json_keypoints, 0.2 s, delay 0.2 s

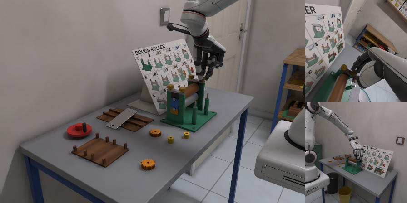R 513 -133 168, 1 0 -100, -8 -100 0, 13, tips 16 49 175, 34 82 177, 8 84 177, -14 57 87, -30 57 78. Base. Camera 51 881 496, 54 -76 -38, -81 -58 1
{"arm": {"points": [511.5, -132.4, 287.6, 514.5, -116.4, 167.6, 512.0, -148.8, 167.6], "thumb": [16.3, 49.2, 175.3], "index": [33.9, 81.7, 177.4], "middle": [8.2, 84.3, 177.3], "ring": [-13.9, 56.6, 87.4], "little": [-29.8, 57.0, 78.2]}, "base": [0.0, 0.0, 0.000]}

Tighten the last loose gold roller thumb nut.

{"arm": {"points": [512.6, -133.4, 287.1, 518.4, -125.0, 167.2, 507.8, -142.0, 167.1], "thumb": [27.8, 76.7, 165.4], "index": [30.9, 69.3, 172.4], "middle": [8.2, 68.9, 170.5], "ring": [-13.8, 58.1, 81.6], "little": [-30.0, 58.5, 73.8]}}
